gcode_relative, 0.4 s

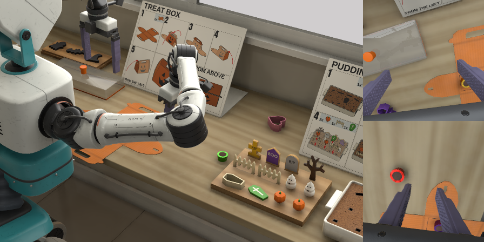R 389 -275 72, 0 18 -98, -100 -2 -1, 48. L 433 81 145, 0 0 -100, 0 -100 0, 128. Base. Camera -741 -1285 1111, 63 54 -56, 65 -76 0

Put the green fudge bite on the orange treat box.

T1 G91 G1 X25.5 Y-96.1 Z0.8 A-5.9 B-0.1 C1.4 S47.6
